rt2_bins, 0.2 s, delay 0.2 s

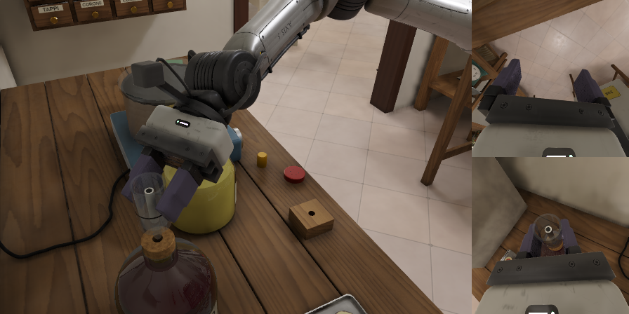R 735 -486 255, 88 16 -44, 18 -98 0, 36. L 520 -3 348, 0 -4 -100, -79 -61 3, 94. Camera 918 -219 555, -61 -50 -61, -63 78 0

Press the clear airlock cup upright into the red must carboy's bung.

0 128 127 123 129 129 128 190 128 128 128 128 128 128 0
